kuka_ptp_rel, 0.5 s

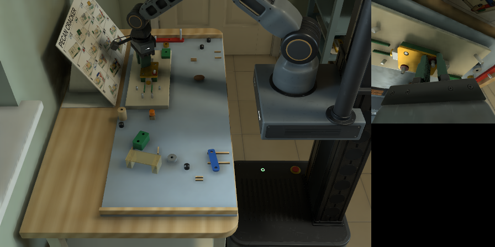R joints 16 48 81 0 51 -47, 581 -153 72, 1 0 -100, 51 -86 0, 18. Torso joints 518. Base. Camera 375 1151 1025, 3 -71 -70, -100 -2 -2

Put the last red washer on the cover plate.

PTP_REL {A1 -0.01, A2 -0.05, A3 0.08, A4 -0.01, A5 -0.12, A6 0.01}
GRIP(29.3)
